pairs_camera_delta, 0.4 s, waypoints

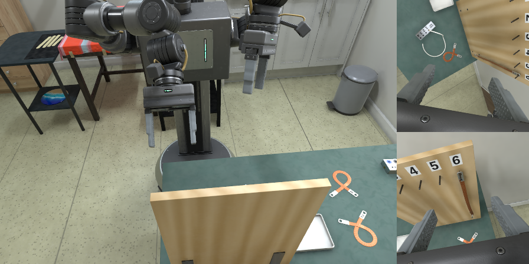R -57 18 597, 8 98 -16, -100 8 -2, 80. L 131 -108 637, -8 94 33, -48 26 -84, 80. Base. Camera 849, -5 -70 -71

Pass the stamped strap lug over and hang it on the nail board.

done
